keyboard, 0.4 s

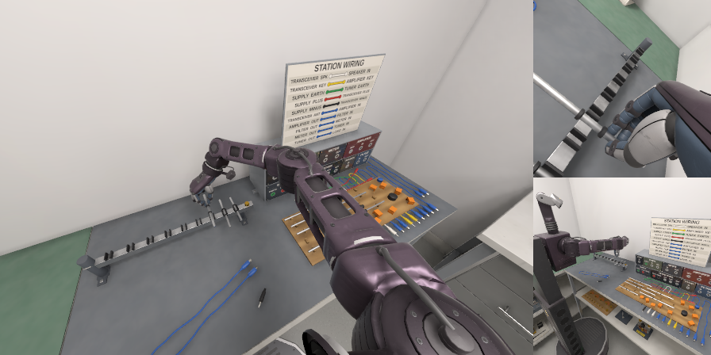R -212 479 401, 2 100 -4, -88 0 -48, 4, tips 13 29 105, 20 46 105, 5 45 105, -9 35 48, -18 35 44. Base. Head -28 42. Camera 1458, 0 67 74, 100 0 0

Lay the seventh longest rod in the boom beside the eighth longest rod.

> d1 f5 w3 k1 x4
